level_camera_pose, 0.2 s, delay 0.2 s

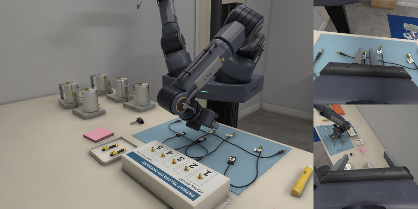R -127 -125 1022, -11 59 -80, -90 -40 -17, 110. L 175 311 701, 62 58 53, 65 0 -76, 20. Camera 346, -1 32 95, 100 4 0
R468469505489559420410460483110 L544578425562558553565500424020

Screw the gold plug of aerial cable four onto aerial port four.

L546579427562557554566500425020
